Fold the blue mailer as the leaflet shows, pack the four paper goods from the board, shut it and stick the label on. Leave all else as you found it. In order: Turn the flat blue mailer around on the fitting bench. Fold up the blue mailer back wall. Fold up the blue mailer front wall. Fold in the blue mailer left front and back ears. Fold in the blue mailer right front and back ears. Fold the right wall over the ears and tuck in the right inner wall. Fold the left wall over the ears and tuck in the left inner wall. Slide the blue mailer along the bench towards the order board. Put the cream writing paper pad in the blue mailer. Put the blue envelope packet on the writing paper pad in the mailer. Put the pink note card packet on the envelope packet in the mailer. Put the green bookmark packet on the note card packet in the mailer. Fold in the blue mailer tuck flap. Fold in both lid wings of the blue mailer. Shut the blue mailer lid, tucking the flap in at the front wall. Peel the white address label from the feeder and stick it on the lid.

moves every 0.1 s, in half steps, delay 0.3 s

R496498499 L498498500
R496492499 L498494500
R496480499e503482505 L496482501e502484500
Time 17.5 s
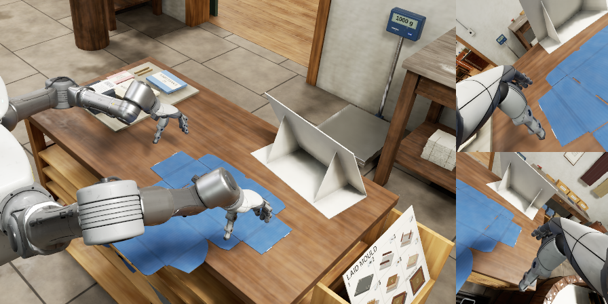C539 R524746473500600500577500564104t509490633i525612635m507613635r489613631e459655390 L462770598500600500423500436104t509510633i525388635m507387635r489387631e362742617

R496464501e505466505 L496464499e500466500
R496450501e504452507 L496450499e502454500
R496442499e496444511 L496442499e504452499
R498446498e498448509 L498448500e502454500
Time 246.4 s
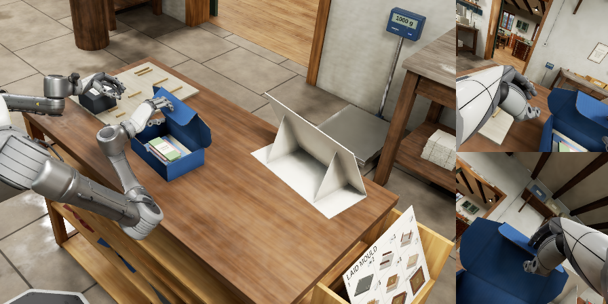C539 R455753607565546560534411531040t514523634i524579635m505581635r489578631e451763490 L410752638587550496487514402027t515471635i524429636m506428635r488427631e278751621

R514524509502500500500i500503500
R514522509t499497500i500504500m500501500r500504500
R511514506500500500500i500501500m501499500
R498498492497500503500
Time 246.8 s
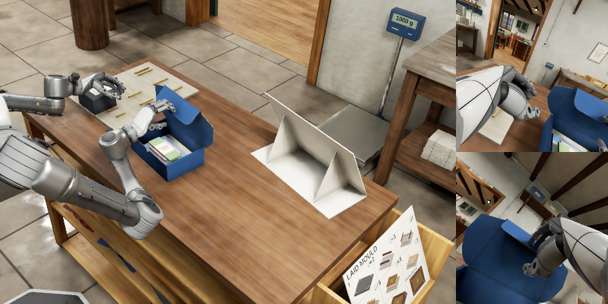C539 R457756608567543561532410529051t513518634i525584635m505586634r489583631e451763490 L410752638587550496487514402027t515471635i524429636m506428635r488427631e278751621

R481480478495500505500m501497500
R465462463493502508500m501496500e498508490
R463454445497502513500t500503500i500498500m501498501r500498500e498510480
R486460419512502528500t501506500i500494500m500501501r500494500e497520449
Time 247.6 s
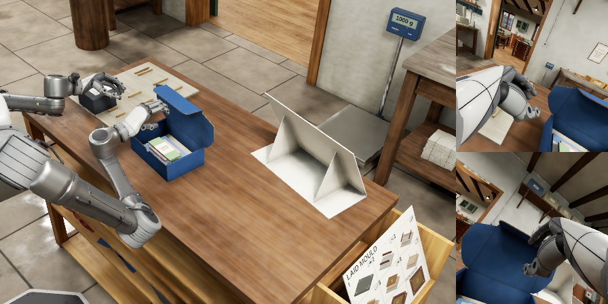C539 R452750596560551562545415526048t514520634i525582635m506587636r489582631e450766484 L410752638587550496487514402027t515471635i524429636m506428635r488427631e278751621

R563498423531504559500i500495500e490506410
R571504441527500559500t501504500i500497500e499496420
R576510453524498560500t500504499i500497499m500497499r500501500e504490427
R577510458522496563500t500499500i500499500m500499500r500500501e508484433
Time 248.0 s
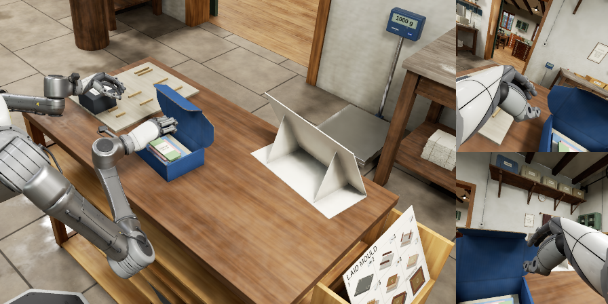C539 R460747575541552574575434505039t514526634i525574635m506588636r489574631e448771462 L410752638587550496487514402027t515471635i524429636m506428635r488427631e278751621

R571508462521496559500t500501500m500496500r500499500e509478439
R556508467519496547500m500494500e509480449
R540506477511498532500m500491500
R522502487506500517500m500490500
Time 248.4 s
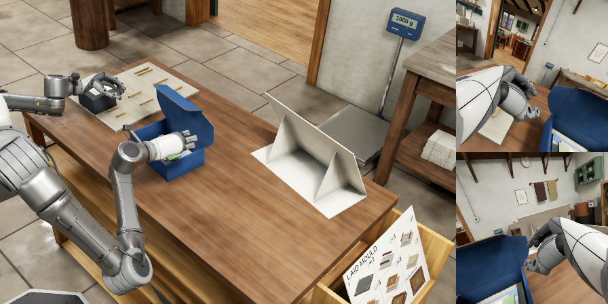C539 R474749566515552584596473500035t515528634i525572635m506586635r489574632e448768446 L411752638587550496487514402027t515471635i524429636m506428635r488427631e278751621

Rt500507499i499496499m500499500
R500500498t500499500i500501500m501500500
Rt500498500i500501500m500497500
Rt500505499i500497499m500496499
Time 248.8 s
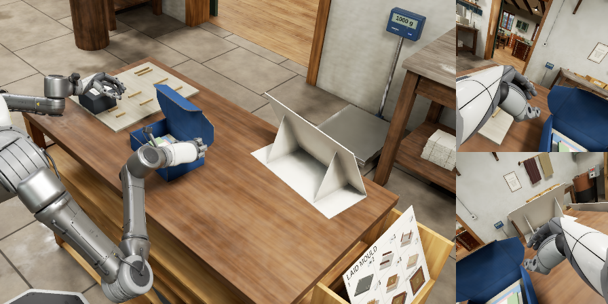C539 R481750562503547588600493500028t515530634i525572635m506576635r489573631e450765438 L411752638586550496487514402027t515471635i524429636m506428635r488427631e278751621

Rt501516496i499491498m500495498
R500500500t500498501i500501501m500498500
hold
Ri501506501
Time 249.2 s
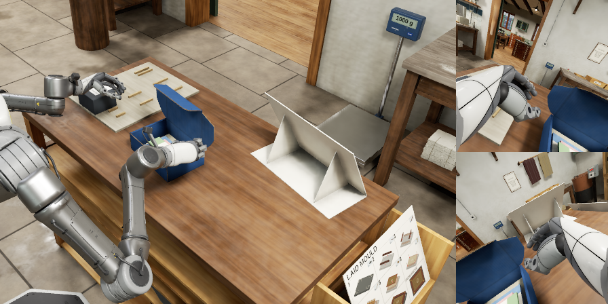C539 R481750563504547588600493500021t516534633i524569634m506573635r489573631e449765438 L411752638586550496487514402027t515471635i524429636m506428635r488427631e278751621

hold
hold
hold
L500498498e510536473
Le520570444
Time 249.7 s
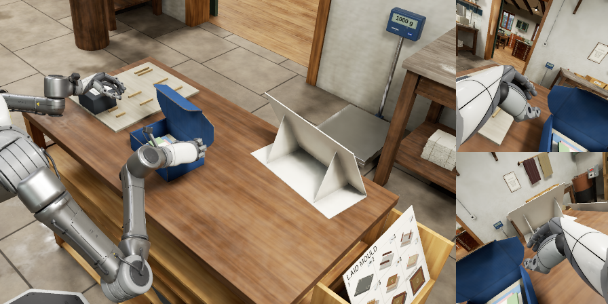C539 R481750563504547588600492500026t515529635i525572635m506572635r489573631e449765438 L411752638587550496487514402027t515471635i524429636m506428635r488427631e278751621

Le527584428
Le535580425
Le542576421
L500498498e550572419
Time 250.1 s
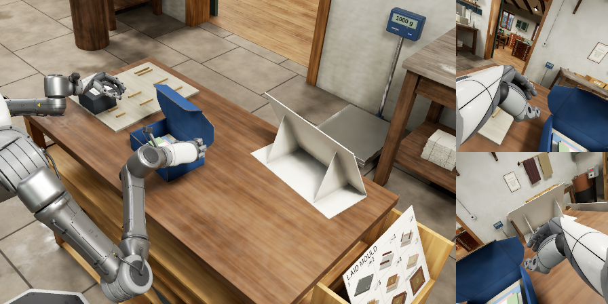C539 R481750563504547588600492500027t515529635i525572635m506572635r489573631e449765438 L411752638586550495486514402027t515471635i524428636m506428635r488427631e280758616

Le558566418
Le563560416
Le569552415
Le557536432
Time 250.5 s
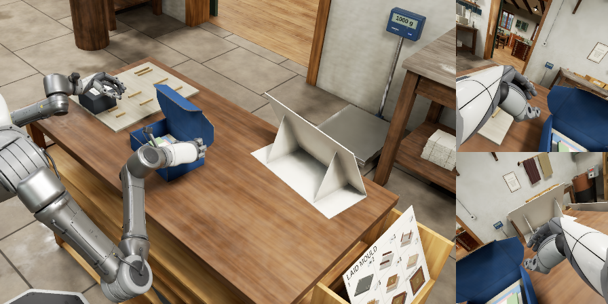C539 R481750563504547588600492500027t515529635i525572635m506572635r489573631e449765438 L411752638586550495486514402027t515471635i524428636m506428635r488427631e287773600

hold
hold
hold
R522494516500486502500 L516494515498510500500
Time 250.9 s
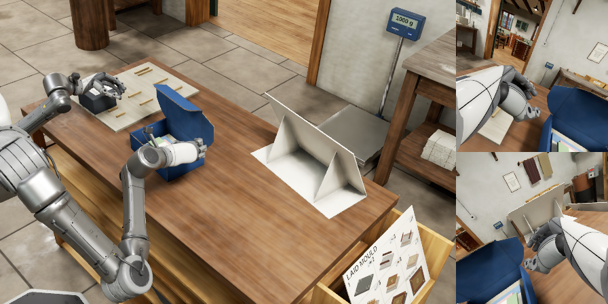C539 R481750563504547588600492500027t515529635i525572635m506572635r489573631e449765438 L411752638586550495486514402027t515471635i524428636m506428635r488427631e299783584

R550488534499470504500 L540488534496524501500
R584480555497450507500e607382493 L566480557490538502500m500499500
R603476569497436507500e632332506 L583476572486548501500
R599472570497440507500 L589470581486554501500
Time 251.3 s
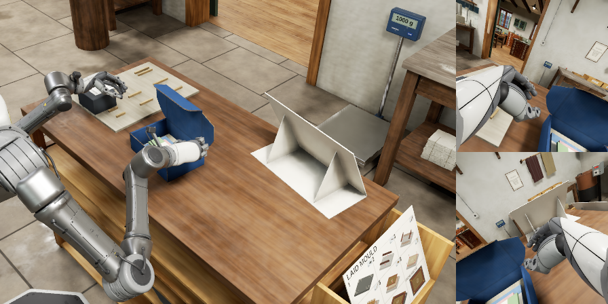C539 R484750565498547588600493506027t515529635i525572635m506572635r489573631e451764438 L413751640586550491482513403027t515471635i524428636m506428635r488427631e300783585

R575478561499454506500 L585470578486552501500
R527494549501474504500 L568478550490538500500
R488510539 L551492515494520499500
R468520530 L541510481498508500500
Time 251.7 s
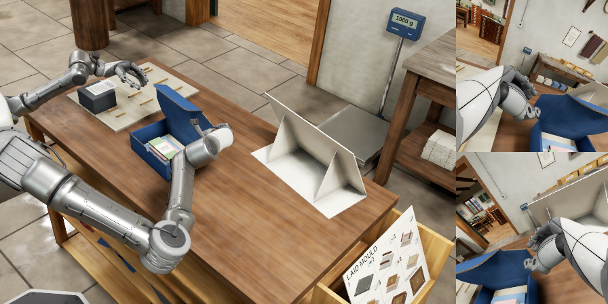C539 R501747579461548579589499545027t515529635i525572635m506572635r489573631e474735440 L431747652576549458449504414027t515471635i524428636m506427635r488427631e304766615

R472516523t501504500i500498500m500499500r500498500 L535518466
R485510514t501507500i500495500m500495500r500495500 L528522467
L520516477t501497500i500502500m500502500r500502500
Rt501505500i500495500m500495500r500495500 L510508488t501494500i500506500m500505500r500505500
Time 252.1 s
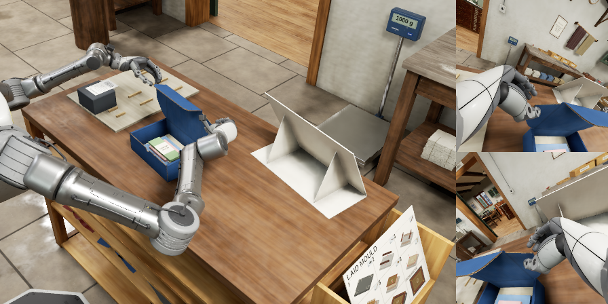C539 R500749587454547576586500552027t515529635i525572635m506572635r489573631e479728448 L441747655569547445437501422027t515471635i524428636m506427635r488427631e313753627

Rt501505500i500495500m500495500r500495500 Lt501494500m500505500r500505500
Rt501505500i500495500m500495500r500495500 Lt501495500i500506500m500505500r500505500
Rt501505500i500495500m500495500r500495500 Lt501495500i500506500m500505500r500505500
Rt501505500i500495500m500495500r500495500 Lt501495500i500506500m500505500r500505500
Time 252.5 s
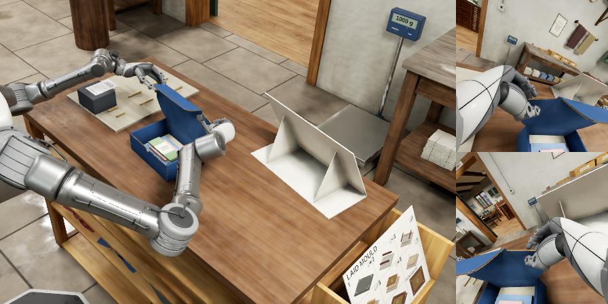C539 R498751589455547576586500551013t516537635i525566635m506566635r489566631e478731450 L446750650569547445438501422020t516467635i524432636m506431636r488431631e317756624

Rt501505500i500495500m500495500r500495500 Lt501495500i500506500m500506500r500505500
Rt500500499i500494500m500495500r500500499 Lt501495500i500506500m500506500r500505500
Rt501505498i499498499m500499499r500498499 Lt501495500m500506500r500506500
Rt501513495i499496497m500499498 Lt500499499i500503499m500501499r500501500
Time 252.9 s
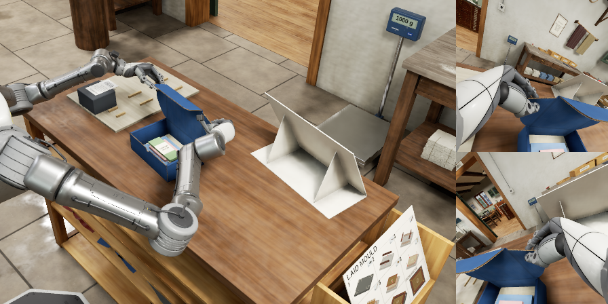C539 R498750588455547576586499551002t517542635i525560636m506560636r489561632e478731450 L446750650569547445438501422007t517461635i524440636m506437636r488437631e317756624

Rt502520493i498494496m500497497 Lt501492497i499505498m500501499r500502499
Rt502519493r500497499 Lt502485494i499508497m500502498r500503499
Rt502517494i498492497m500495498 Lt502482493i498510496m500504498r500503499
Rt501516494 Lt502483494
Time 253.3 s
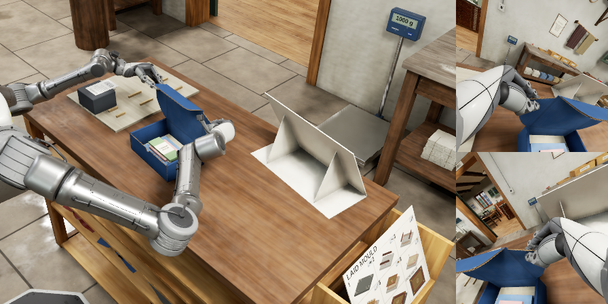C539 R498750589455547576586499552000t517543634i525558635m506559635r489560631e478731450 L446750650569547445438501422001t517459635i525443636m506441635r488440632e317756624

Rt501516494 Lt501483494r500503499
Rt501516494 Lt501483494i498510496
Rt501516494i499492497m499495498 Lt501483494
Rt501516494 Lt501483494
Rt501516494r500496498 Lt501483494r501504498
Rt501516494 Lt501483494
Rt501516494 Lt501483494
Rt501516494r500497499 Lt501483494r500503499
Rt501516494i499493497 Lt501483494
Rt501516494 Lt502483493
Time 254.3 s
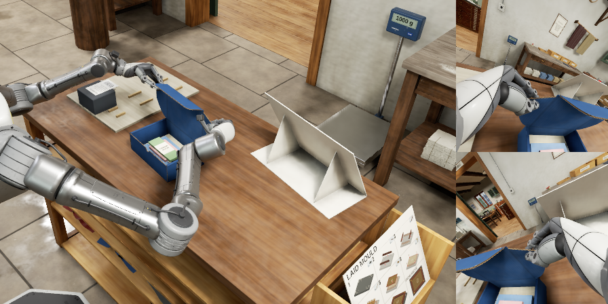C539 R498750589455547576586499552000t517544634i525558635m506559635r488560631e478731450 L446751650569547445438501422000t517457634i525444636m507442635r489441632e317756624

Rt501516494 Lt502483493
Rt500516494 Lt502483494
Rt500516494 Lt502483494
R498496498t500516494 L496498499t502483494
Rt500516494 L496498501t502483494
Rt500516494 L496498501t502483494
Rt500516494 Lt502483494
Rt500516494 Lt502483494
Rt500516494 Lt502483494
R491498496500506500500t500516494 L493498495500494500500t502483494
R481498490500518500500t500516494 L487498487500482500500t502483494
R466498485500534500500t500516494r501496498 L479500472500466500500t502483494r500504498
R453500484500552500500t500516494e421628524 L476500456500450498500t502483494
R446500487502560500500t500516494e412626548 L482500447500442498500t502484494
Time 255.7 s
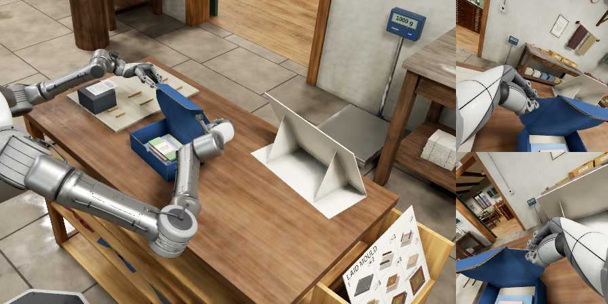C539 R498750588457547577587499549000t517544634i525558635m506559635r488560631e477732450 L445751649571547447440501420000t517457634i525444636m507442635r489441632e316757623

R440498499502560502500t500516494i498494498r500496498 L493500440500440498500t502484493i497511495
R439500513502554502500t500515494 L507500437500446498500t502484494r500503499e578558372
R441500527502548502500t499515495i498491497r500499500 L519502436498452498500t502485494e568532409
R446500532502540500500t499514494r500502501 L526502443500460498500t502485495m500502500e552510450
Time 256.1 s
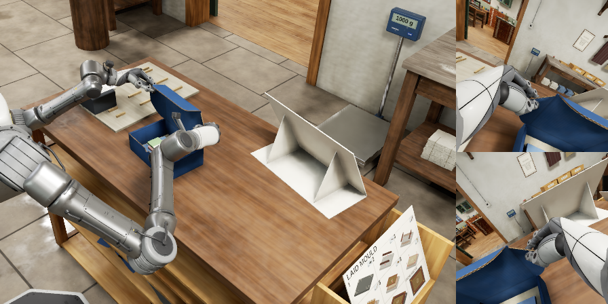C539 R491751585487548587599499515000t518544634i525558635m506559635r489559631e464755453 L441751643585547475472501404000t517457634i526443636m507442635r489441631e319772605

R456500534500530500500t499515495i499491497m500497499r500502501 L529502455500472500500t502484494e537498482
R475500524500512500500t500508497i499495498m500498499r499500500 L523502472t501492497i499508497m500501499e512490516
R493502508500492502500t500501500i500498500m500498500r500498499 L509504494500510500500t500499500i500502500m500502499e479486546
R511502494500476502500i500497499m500498499r500499499 L498504511500524500500t500500499m500502499r500499500e458484559
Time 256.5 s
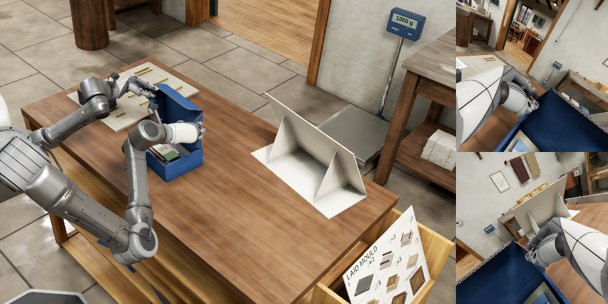C539 R482750588517546587598499482001t517543634i525561636m506559635r489558630e449769471 L443750634588546505505501400001t517458634i525439637m507442635r489444630e331781586

R521502485500470500500t500501499i500497499m500498499r501501500 L490502521500530500500t500500499i500502499m500501499
R525502484500472500500t500501499i500498499m500499499r500502500 L489502523500528500500t500499499i499502499m500500499r500498500
R522500487500478500500t500500499i500499499m500501499r500502500 L492500520500522500500t500501500i499500499m500499500r500498500
R516498490500484500500t499495500i499504500m500505500r500505500 L494498518500518500500t499504500i499496499m500495500r500494500
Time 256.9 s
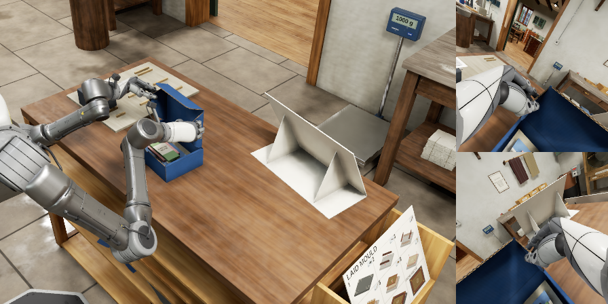C539 R482750588512547588599500486005t517541635i525564637m506560635r489557629e448770472 L443750635589546501501501400004t517459634i526437638m507441635r489443630e329779592

R515498493500486500500t499491500i499508499m500509500r500510501 L493496516500516500500t499508500i500491498m500491500r500491501
R512486473500486500500t499496500i500503499m500503500r500504501e527472457 L471484517500514500500t500503500i500496498m500497500r500496501
R510464434500486500500t499496500i500503500m500504501r500505501e534460423 L434464519500512500500t499504500i500497500m500496501r500496501
R510456424496480493500m500503501r500504501e541444409 L428458518507520505500t499503501m500496501r500496500
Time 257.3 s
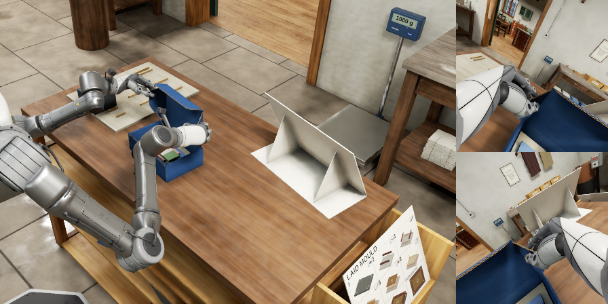C539 R486751586500547588600500500009t517539634i524565636m506563635r489562630e454766463 L442751639588547488486501401009t517462634i524435636m507438634r489439630e321775600

R510470455489468480500t499494500i500505500m500507500r500508501e551426425 L456470516521532510500t499507500i500496500m500492500r500492500
R517484492483458469500t499492500i501507500m500509500r500509500 L492486518532544514500t499509500i500493500m500491500r500490500
R523496513478452464500t498490500i501510500m500510500r500511500 L513496522538550516500t498510500i500490500m499490500r500489500
R522498518477448462500t498489500i500510500m500510500r500511500 L519498522541552518500t498511500i500490500m499489500r500489500
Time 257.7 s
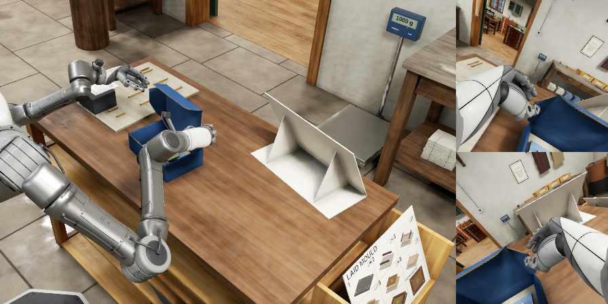C539 R488745575490549587599496513019t516533634i524570635m506569635r489570631e460758449 L431745642585549479474504404021t516467634i525430636m507431635r489432631e309770610

R520496516477448462500t498489500i500511500m500510500r500511500 L518496518541552518500t498511500i500490500m500489500r500490500
R517494513479448462500t498489500i500511500m500511500r500511500 L516494515541550518500t498511499i500490500m500489500r500490500
R516494515479448462500t498489500i500511500m500511500r500510500 L516494515540550516500t498510499i500489500m500490500r500489500
R518496517479448462500t499492500m500508500r500507500 L518496517541552518500t499507500i500492500m500493500r500492500
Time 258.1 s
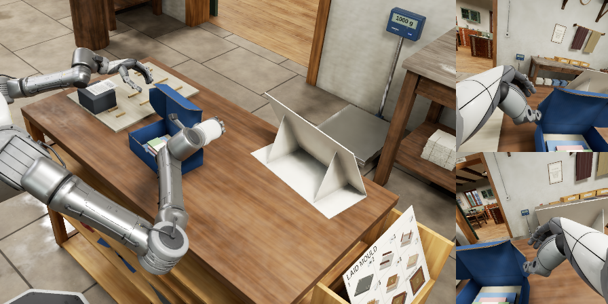C539 R492745577477565572585477548044t514521634i525582635m506581635r489583631e473738441 L433745645568565467441523423046t514480634i525419635m506418635r489418631e300751628

R518496518477450462500 L518496518541550518500
R518496515478452464500r500501500 L518494518540546516500
R515494511481458467500e514348575 L515494513536542515500e534450513
R514492509483464469500e502378573 L512494508532538514500e554454511
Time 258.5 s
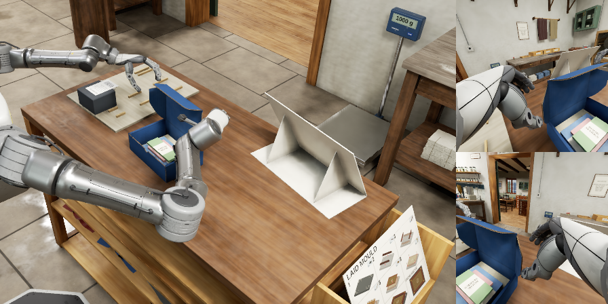C539 R495746580473581552553468578069t512509634i525594635m506594635r489595631e483711445 L436746648547582467415532458069t512492634i525407635m506406635r489406631e302724642

R511494514482462465500e500440566 L513496505532542515500
R508494517480454464500 L518494508536546517500
R503502514479456470500 L517500504534542515500
R504500509484464475500 L515498503527534512500
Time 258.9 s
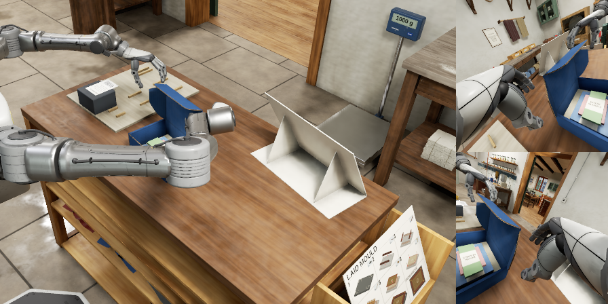C539 R499746582481592534520470593070t512508634i525594635m506595635r489595631e487682458 L439746651530593478405530493071t512492634i525406635m506406635r489405631e311710646

R501496506490480484500 L507496503518520506500
R496496501496492493500
hold
R497498497 L498498498500500500500
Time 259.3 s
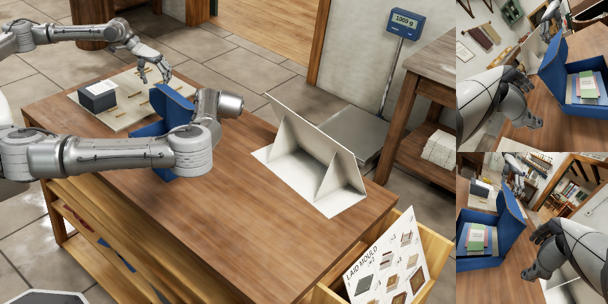C539 R501746585494598519488481597070t512508634i525594635m506595635r489595631e487682467 L442746653517598491405519525071t512492634i525406635m506406635r489405631e323704646

hold
hold
hold
hold
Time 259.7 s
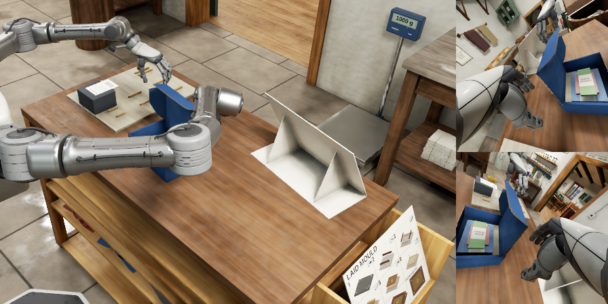C539 R501746585495598518486482597070t512508634i525594635m506595635r489595631e487682468 L442746654517598493405518527071t512492634i525406635m506406635r489405631e324703646

R488500511i500499500m500499500r500499500 L507498486t500499500i500501500r500501500
R479502525498498498500t500503500i500497500 L521502475500502502500m500501500
R466506542498496498500t500500499i500499500 L538506461500504502500
R460510552498494500500t500502500i500498500m500499500e493504563 L547510453500506502500
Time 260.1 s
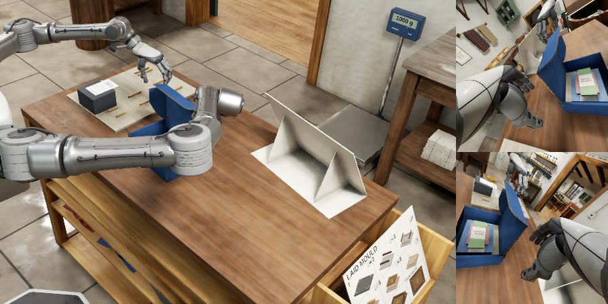C539 R501746585495598518487482597070t512508634i525594635m506595635r489595631e487682468 L442746654517598493405518526071t512492634i525406635m506406635r489405631e325703646

R461508547t500499500i500501500e493502559 L543510456
R471504535500498498500e493502544 L531504464
R479500515500508498500e496494519 L511498475500492500500
R482496502502520498500t500501500i500498500m500498500r500498500e498484502 L498496480500482500500t500499500i500502500m500502500r500502500
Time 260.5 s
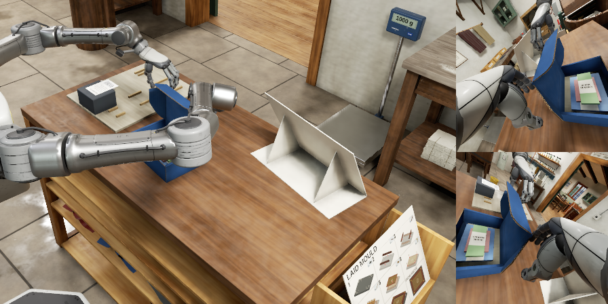C539 R495748594494599516483483597067t512509634i525592635m506594635r489595631e487682477 L451748645515599492406516530069t512492634i525407635m506406635r489406631e332705645

R480498492502532500500t500501500i500499500m501500500r500495500e501494487 L490500482502468498500t500501500i500501500m500500501r500504500
R474498491502540502500t500509500i500495500m500498500r500493500e504520483 L491498477502458498500t500491500i500505500m500502500r500506500
R472502494502546502500t500502500i500498500m500497500r500499500e507552478 L492500475500454498500t500498500i500502500m500503500r500502500
R475500497504548499500t501504500i500495500m500495500r500498500e506564489 L498498474499452496500t501496500i500505500m500505500r500503500
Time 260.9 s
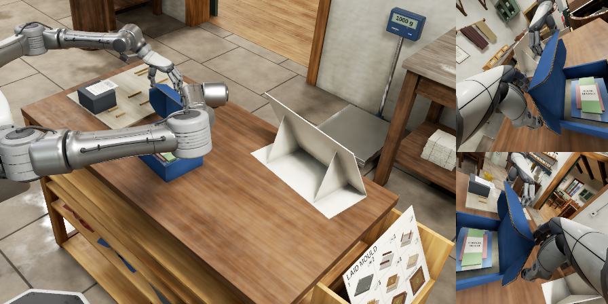C539 R491748598497599516492484598067t512509634i525592635m506592635r489593631e486679480 L453748641515599494404516521068t512491634i525408635m506407635r489407631e334705644

R478500501508546498500t501504500i500495500m500495500r500496500e504564499 L499500476499454494500t501497500i500505500m500505500r500504500
R480500500508542500500t501504500i500495500m500495500 L497500478500460492500t501494500i500505500m500505500r500505500
R481500498510534500500t501504500i500495500m500495500r500495500 L496500480500468490500t501496500i500505500m500505500r500505500
R478502495514526497500t501504500m500496500 L493502479501474487500t501496500m500505500
